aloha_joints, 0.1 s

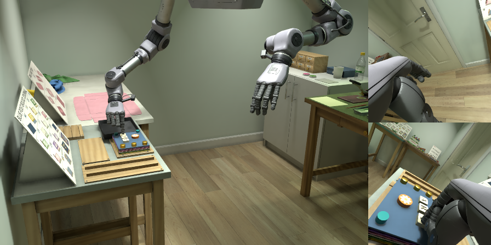R joints -19 29 82 98 -48 -93, 296 -307 48, 18 29 -94, 63 70 34, 0, tips 22 44 80, 20 47 124, 5 44 75, -11 40 66, -27 37 60. L joints -56 26 143 -1 -51 26, 217 313 265, 0 0 -100, -100 0 0, 96, tips 15 12 123, 26 -105 124, 5 -106 125, -16 -106 122, -40 -102 103. Torso joints 784. Base. Camera 1218 812 595, -72 -60 -33, -64 77 0
[-0.969, 0.446, 2.499, -0.025, -0.889, 0.461, 1.00, 0.015, 0.012, 0.123, 0.026, -0.105, 0.124, 0.005, -0.106, 0.125, -0.016, -0.106, 0.122, -0.040, -0.102, 0.103, -0.335, 0.506, 1.433, 1.719, -0.845, -1.624, 0.00, 0.022, 0.044, 0.080, 0.020, 0.047, 0.124, 0.005, 0.044, 0.075, -0.011, 0.040, 0.066, -0.027, 0.037, 0.060, 0.784, 0.000, 0.000, 0.000]

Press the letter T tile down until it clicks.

[-0.969, 0.446, 2.500, -0.024, -0.889, 0.460, 1.00, 0.015, 0.012, 0.123, 0.026, -0.105, 0.124, 0.005, -0.106, 0.125, -0.016, -0.106, 0.122, -0.040, -0.102, 0.103, -0.352, 0.514, 1.473, 1.702, -0.831, -1.590, 0.00, 0.022, 0.045, 0.081, 0.020, 0.048, 0.125, 0.005, 0.044, 0.074, -0.011, 0.040, 0.066, -0.027, 0.037, 0.060, 0.784, 0.000, 0.000, 0.000]
